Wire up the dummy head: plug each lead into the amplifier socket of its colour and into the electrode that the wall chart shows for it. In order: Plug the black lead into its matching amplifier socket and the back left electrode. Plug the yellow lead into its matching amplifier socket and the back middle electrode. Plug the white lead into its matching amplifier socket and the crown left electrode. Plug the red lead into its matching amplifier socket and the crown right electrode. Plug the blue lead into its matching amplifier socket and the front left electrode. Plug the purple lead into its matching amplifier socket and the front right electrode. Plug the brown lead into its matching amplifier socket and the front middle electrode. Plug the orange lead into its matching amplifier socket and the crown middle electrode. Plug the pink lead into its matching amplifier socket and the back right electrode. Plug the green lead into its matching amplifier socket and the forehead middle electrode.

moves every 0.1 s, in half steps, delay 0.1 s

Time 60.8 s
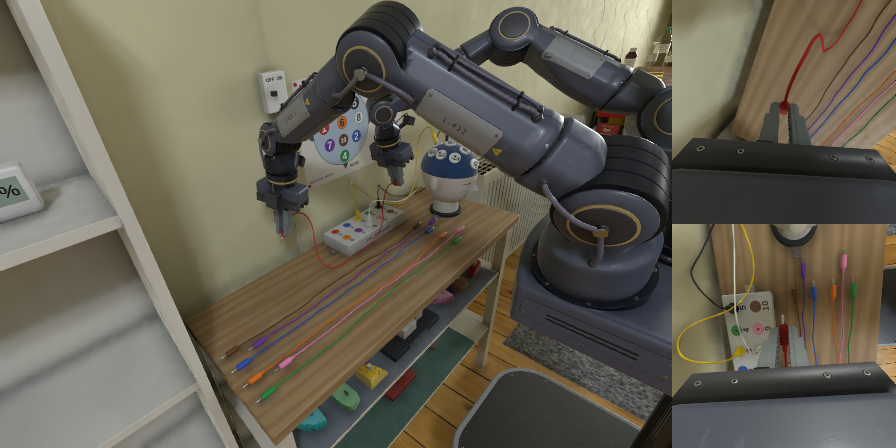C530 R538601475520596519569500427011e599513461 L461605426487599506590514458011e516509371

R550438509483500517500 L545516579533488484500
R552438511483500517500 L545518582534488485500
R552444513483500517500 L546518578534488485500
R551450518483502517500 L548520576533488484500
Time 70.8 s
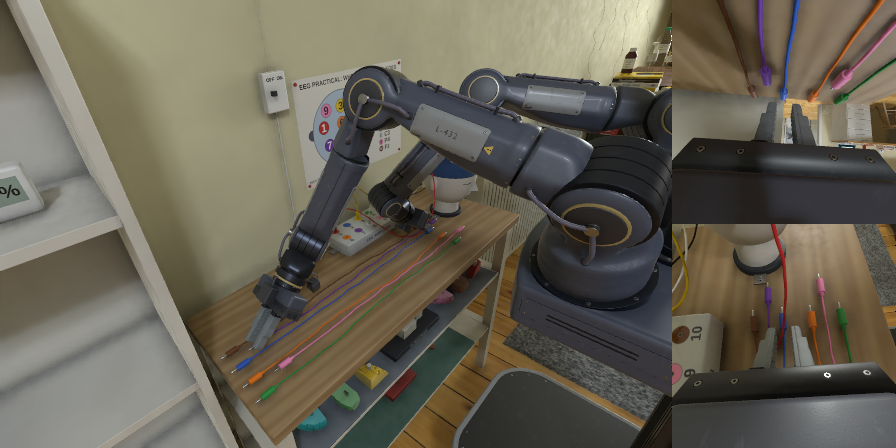C530 R556635467555567550568500427018e579540444 L446635367445567450568500427018e517527391

R538512502 L491512489
R522510511500502500500 L494510492
R501506520 L497504495
R489502522
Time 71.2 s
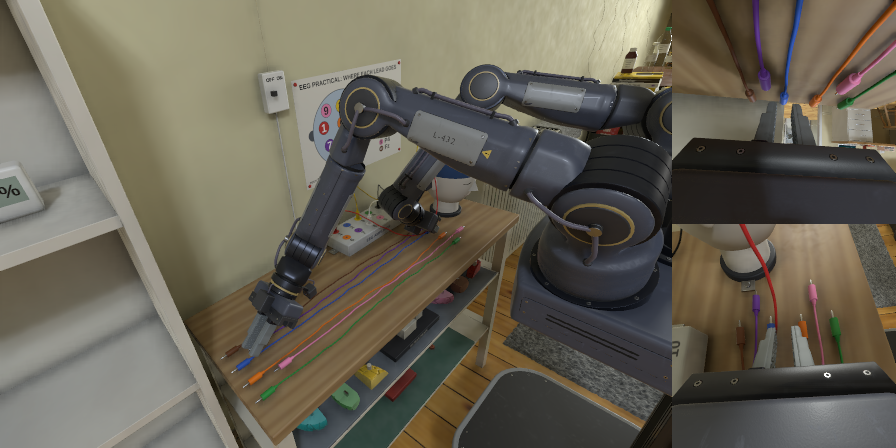C530 R562638468555567550567501426018e580539447 L444638365446567450568500427018e515530390

R490502518 L500500497
R498512514 L491512489
R506522511 L482522481
R509520508 L485520484
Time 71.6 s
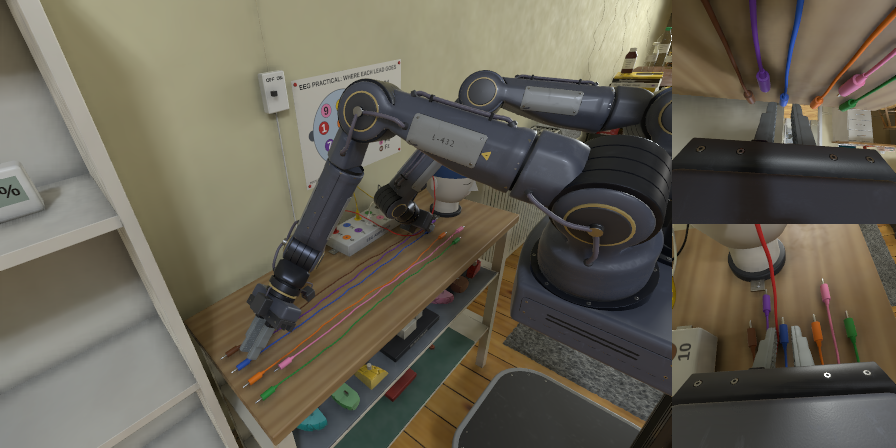C530 R560640472555567550567500426018e580542448 L443639363446567449568500427018e514532389

R507510504 L492508491
R506504502
hold
hold
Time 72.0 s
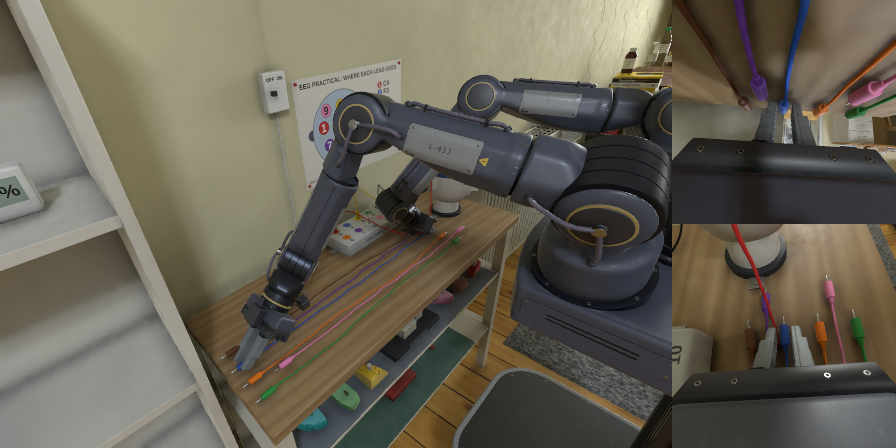C530 R561642473555567550567500426018e580544449 L440643361446567449568500427018e512535388

R504502501500500500482 L503498500500500500482
hold
hold
hold
hold
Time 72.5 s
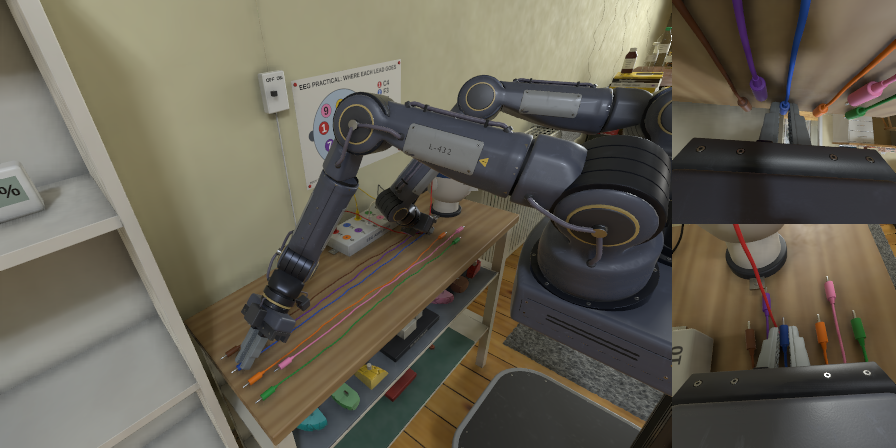C530 R561642473555567550567501426011e580544449 L440643361446567449568500427010e512535388

hold
hold
hold
hold
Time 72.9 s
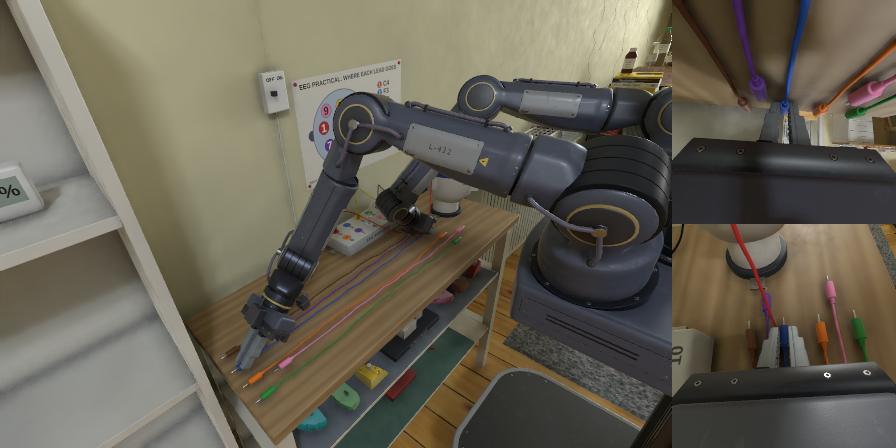C530 R561642473555567550567501426011e580544449 L440643361446567449568500427010e512535388

R509496489 L503490503
R513488479 L506480505
R515474468497498503500 L512466513503498500500
R517460459495496506500 L517454520507496498500
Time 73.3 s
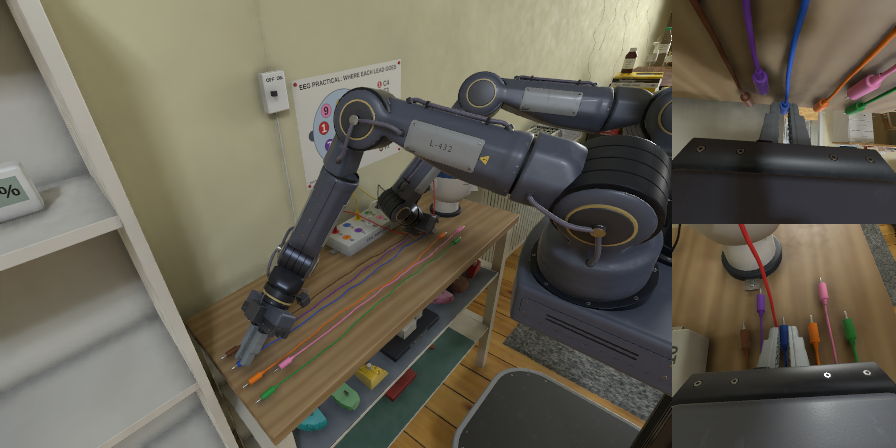C530 R562641470555567550567500426011e580542448 L441640362446567450568500427010e513534388

R516448458491494511500 L521448531512494495500
R512444462486492517500 L522448538517492493500
R509438468482488521500 L525446548522488493500
R508432475480486523500 L526446555525486493500
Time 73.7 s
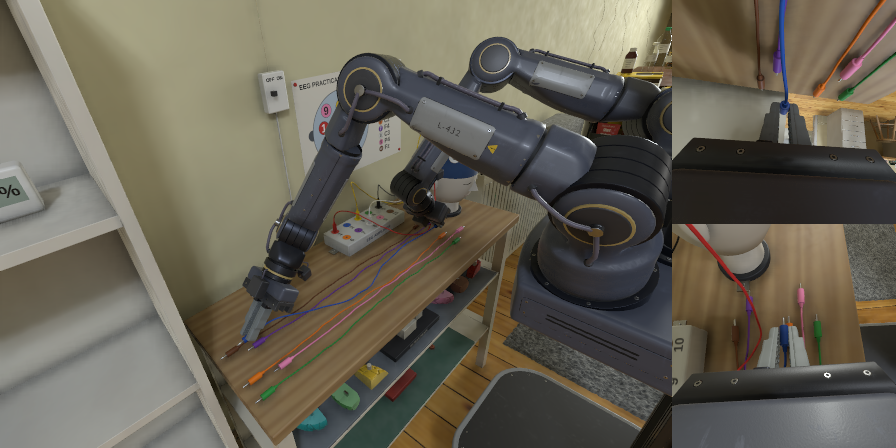C530 R565630462544576547571502430011e585526449 L445629369451574454572505431010e515522385

R506430481479484524500e570416535 L528448559525486493500
R503428484478484526500 L528448562525488493500
R505428488478486526500 L528450562525488493500
R506428490479484524500 L527450563525486493500
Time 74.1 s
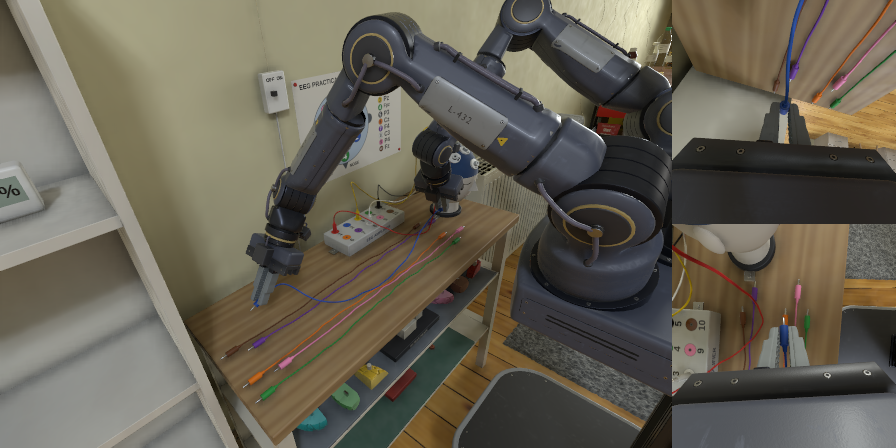C530 R565614458523589538579506439011e600507455 L451618382459584465579514440010e518510377

R511432494479484524500 L527450563524486491500
R516436500478484526500 L530452566526488491500
R523444507478484526500 L532456567525488493500
R532450512478484526500 L533460569525486493500
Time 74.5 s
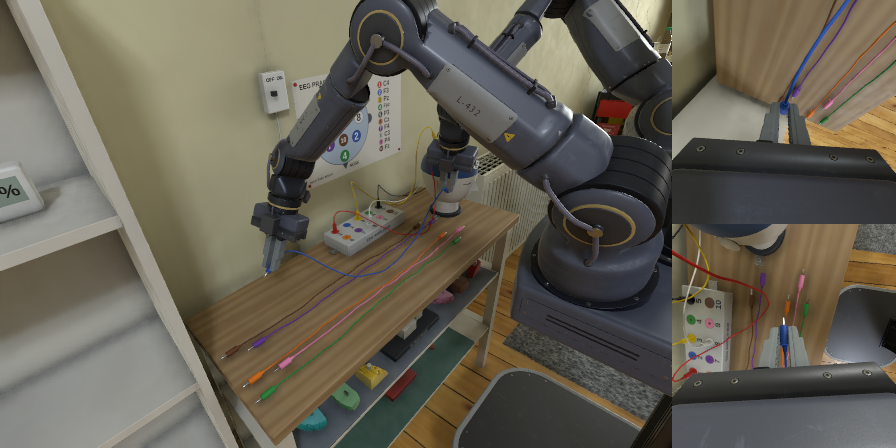C530 R568600457502597524584512447011e621493461 L456608397468592478585519452010e521503372

R542458518478484526500 L535468570525486493500
R548462524478484526500 L536476571526488491500
R551468526479486524500 L538482573526488491500
R556470530479486524500 L539488574526486491500
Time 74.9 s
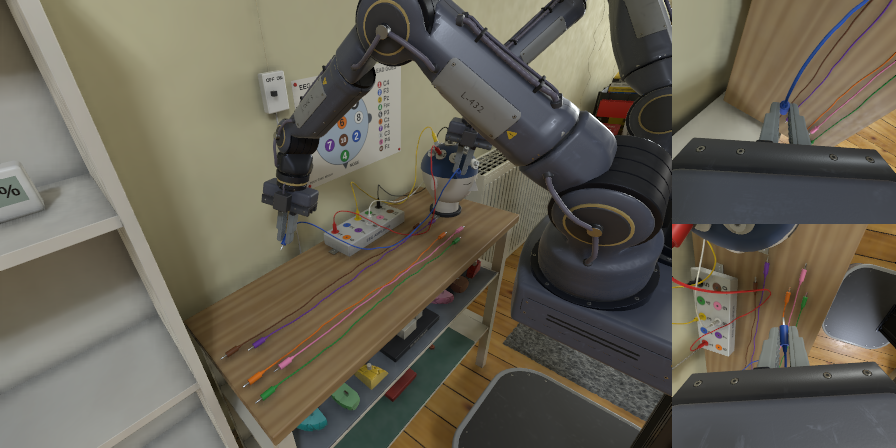C530 R577591461481598507587521455011e647486464 L464602412475597493591521464010e523499370

R559472530479484524500 L542496574525486493500
R557474532479484524500 L542500571525488493500
R557474532480484523500 L542502571525488493500
R556474530480486523500 L540502570525488493500
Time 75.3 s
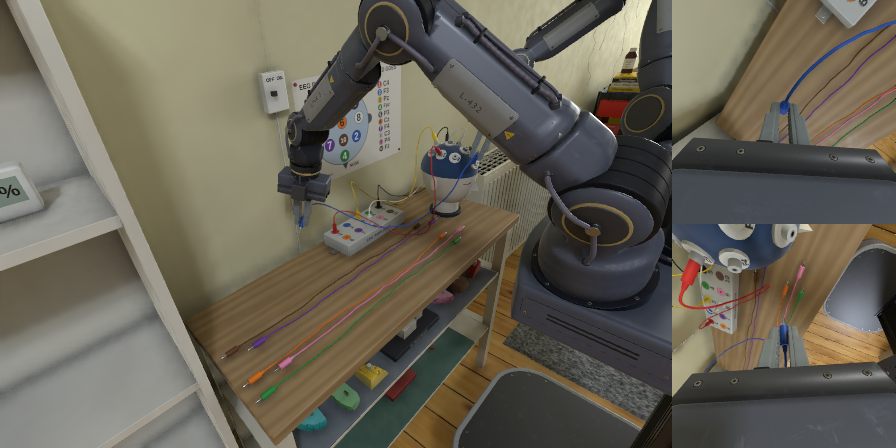C530 R589585468464592489587530461011e671485461 L472601428480598509595521478010e523499371

R556474530479486524500 L543502572525488493500
R559474533479484524500 L543502575525486493500
R558474537479482527500 L544502578528486492500
R555476537479482527500 L544502578528486492500
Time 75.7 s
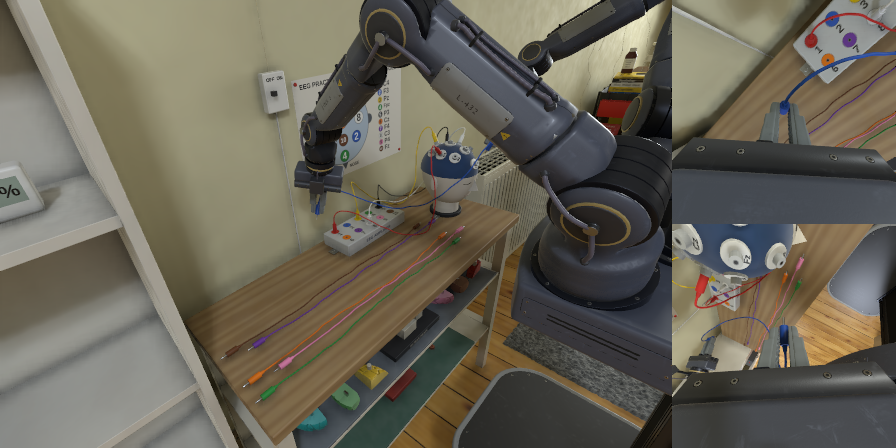C530 R601579475450582471585540465011e688490460 L481602445484595526598519491010e524500375

R548484539479484524500 L543506572528486492500
R538488544478484526500 L540510570528486492500
R526494549478484526500 L536514566526488491500
R516502554479484524500 L534522561526488491500
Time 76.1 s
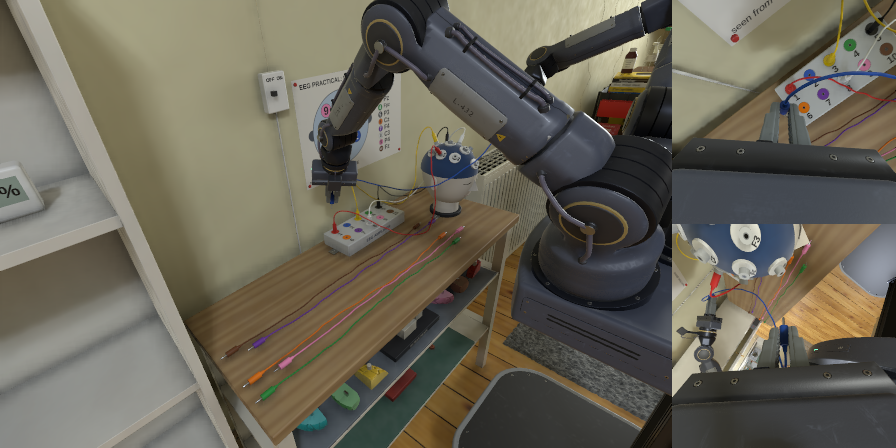C530 R610575485440564453580551468011e700503466 L490604461486589543599513505010e525502379

R507508556479484524500 L526532552528486492500
R500512558479484524500 L524540545528486492500
R494516556480486523500 L519548536525488493500
R488520550483488520500 L513554527521490494500
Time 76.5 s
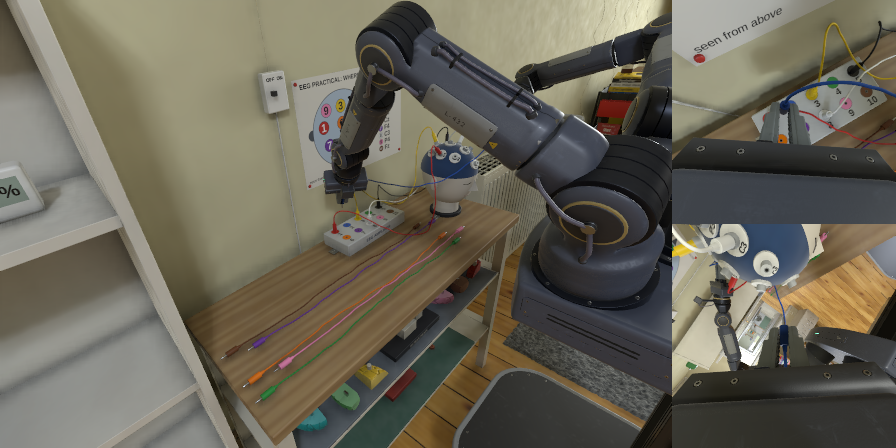C530 R611577499436543436573560468011e700524479 L496612473486580558598505517010e522509384

R481524540488490516500 L508554518514492496500
R476526527492492512500 L506550511510496498500
R480522511495496506500 L503538503
R483516501 L501526498
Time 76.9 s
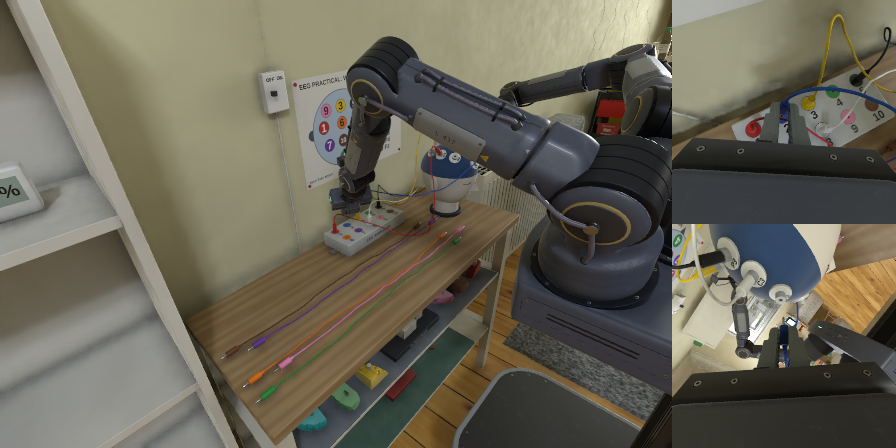C530 R607583507437530428568565468011e692541489 L498623477485575565598500522010e518519388

R490508496 L501512498
hold
hold
hold
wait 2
